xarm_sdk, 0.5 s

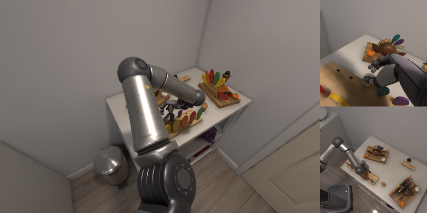R 138 -507 959, 36 35 -87, 70 -72 0, 18, tips 12 24 105, 20 55 105, 6 55 105, -9 34 55. Base. Head -78 45. Camera 67 -83 1455, 15 -69 -71, -98 -21 0
arm.set_servo_cartesian([138.0, -506.8, 959.1, -179.8, -30.1, 44.1])
arm.set_gripper_position(190)
arm.move_thumb(12.4, 24.2, 104.7)
arm.move_index(20.3, 54.8, 105.3)
arm.move_middle(5.8, 54.8, 105.2)
arm.move_ring(-8.7, 34.1, 55.0)
base.move(0.0, 0.0, 0.0)
head.move(-77.8, 45.0)

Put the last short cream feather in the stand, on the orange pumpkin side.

arm.set_servo_cartesian([134.4, -509.3, 931.9, -179.8, -30.0, 44.0])
arm.set_gripper_position(193)
arm.move_thumb(12.5, 23.6, 104.7)
arm.move_middle(5.8, 54.9, 105.2)
arm.move_ring(-8.6, 34.1, 55.1)
